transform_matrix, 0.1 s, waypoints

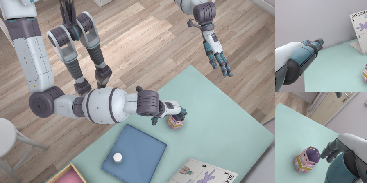R 704 -6 962, 11 -6 -99, 41 91 -1, 99, tips 21 -1 153, 30 118 155, 6 119 155. L 639 322 1025, 15 -32 -94, -99 -1 -15, 35, tips 72 -128 92, 38 -177 119, 6 -190 126. Base. Camera 853 -400 1932, -31 35 -88, 68 73 6
right matrix: -0.906 0.407 0.114 0.704 0.402 0.913 -0.065 -0.006 -0.131 -0.013 -0.991 0.962; gripper: 0.099; thumb: 0.021 -0.001 0.153; index: 0.030 0.118 0.155; middle: 0.006 0.119 0.155
left matrix: -0.036 -0.988 0.150 0.639 -0.948 -0.014 -0.318 0.322 0.316 -0.154 -0.936 1.025; gripper: 0.035; thumb: 0.072 -0.128 0.092; index: 0.038 -0.177 0.119; middle: 0.006 -0.190 0.126
base: 0.000 0.000 0.000

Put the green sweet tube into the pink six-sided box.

right matrix: -0.833 0.546 0.093 0.699 0.542 0.838 -0.069 -0.046 -0.116 -0.007 -0.993 0.959; middle: 0.006 0.118 0.155
left matrix: -0.092 -0.971 0.222 0.639 -0.979 0.047 -0.201 0.325 0.184 -0.236 -0.954 1.025; middle: 0.005 -0.190 0.126
base: 0.000 0.001 0.000
